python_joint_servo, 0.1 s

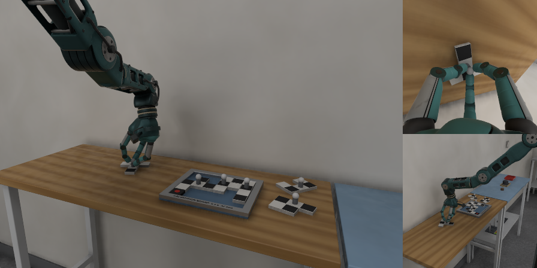R joints 13 40 38 -12 -89 -67, 558 -75 36, 16 39 -91, 57 71 41, 13, tips 0 -15 152, 13 8 152, -13 8 153. Torso joints 769. Camera -274 -293 328, 97 0 -24, 0 -100 1
arm.servo_j([0.235, 0.694, 0.663, -0.210, -1.562, -1.170])
arm.gripper.move(0.013)
arm.move_thumb(0.000, -0.015, 0.152)
arm.move_index(0.013, 0.008, 0.152)
arm.move_middle(-0.013, 0.008, 0.153)
torso.move(0.769)

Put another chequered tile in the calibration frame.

arm.servo_j([0.235, 0.696, 0.660, -0.210, -1.560, -1.169])
arm.gripper.move(0.000)
arm.move_thumb(0.000, -0.008, 0.150)
arm.move_index(0.005, 0.003, 0.149)
arm.move_middle(-0.005, 0.002, 0.149)
